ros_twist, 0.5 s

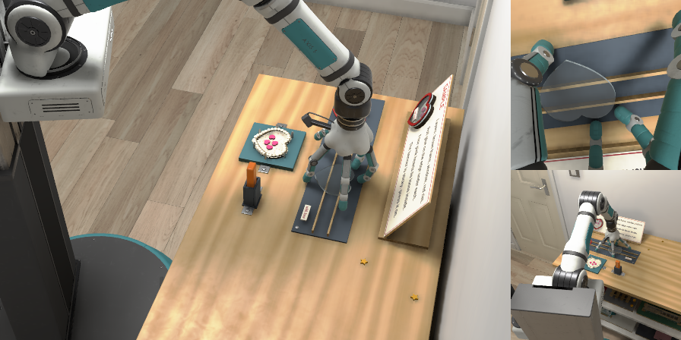R 673 -83 18, 0 0 -100, 99 13 0, 90, tips 0 -88 146, 111 -36 129, 20 28 147, -22 30 147, -112 -36 130. Base. Camera 409 -1326 1273, 4 71 -70, 100 -6 -1

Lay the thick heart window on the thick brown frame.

twist: {linear: {x: 0.000, y: 0.000, z: 0.000}, angular: {x: 0.00, y: 0.00, z: 0.00}}
gripper: {position: 0.078}
thumb: {thumb_x: 0.000, thumb_y: 0.017, thumb_z: 0.000}
index: {index_x: 0.000, index_y: 0.000, index_z: 0.000}
middle: {middle_x: -0.006, middle_y: -0.008, middle_z: 0.001}
ring: {ring_x: 0.006, ring_y: -0.007, ring_z: 0.002}
little: {little_x: 0.000, little_y: 0.000, little_z: 0.000}
cmd_vel: {linear: {x: 0.000, y: 0.000}, angular: {z: 0.000}}
